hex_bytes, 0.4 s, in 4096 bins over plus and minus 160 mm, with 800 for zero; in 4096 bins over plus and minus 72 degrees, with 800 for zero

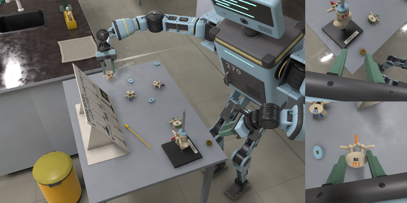R -273 989 1343, 12 87 -48, -97 -1 -26, 42. L 271 877 780, -57 74 36, 54 1 84, 38. Base. Camera 1057, -2 67 74, 100 2 0

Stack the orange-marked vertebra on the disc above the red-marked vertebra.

C2C6E583276480992DB29800800800800800800A83800800800
